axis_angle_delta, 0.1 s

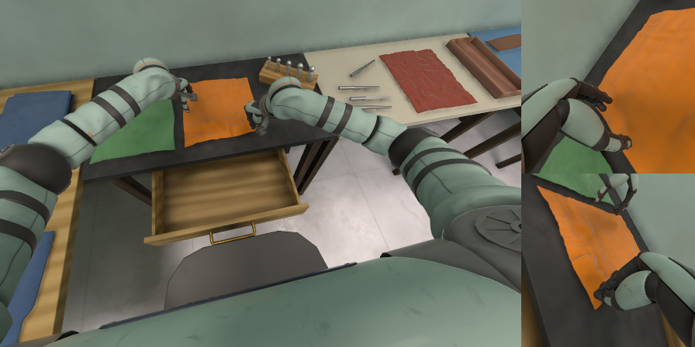R 526 -96 827, 0 0 -100, 87 50 0, 0, tips 12 40 103, 18 37 104, 5 39 104. L 660 99 825, 2 0 -100, -98 20 -2, 53, tips 13 -11 106, 19 -79 107, 5 -75 105. Base. Camera 127 -15 1343, 41 -12 -91, -21 -98 3

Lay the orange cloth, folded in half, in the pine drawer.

right position: 0.0 0.0 0.8; rotation: 0.40 0.89 0.20 0.1; thumb: 0.2 0.8 -0.3; index: -0.1 -0.4 -0.2; middle: -0.1 -0.2 -0.1
left position: -0.1 -0.1 1.1; rotation: -0.32 0.65 -0.69 0.1; gripper: 7.2; thumb: 0.0 1.4 -0.1; index: 0.0 -0.3 -0.1; middle: 0.0 -0.7 0.0
base: 0.0 0.0 0.0
